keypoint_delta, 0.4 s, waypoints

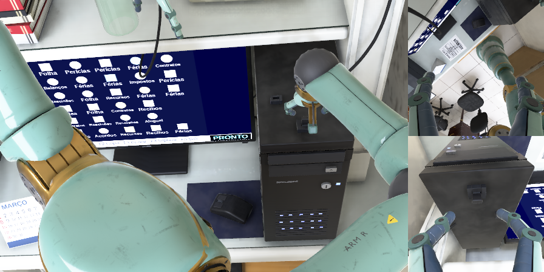R 103 733 604, 1 94 34, -100 0 2, 44, tips 0 -28 96, 0 27 97. L -133 528 641, 0 100 0, 70 0 -72, 83, tips 0 50 96, 0 -49 97. Camera 2007, -9 79 61, 99 11 0

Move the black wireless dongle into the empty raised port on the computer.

R500466483504501499495501499t500500500i500500500 L500500500
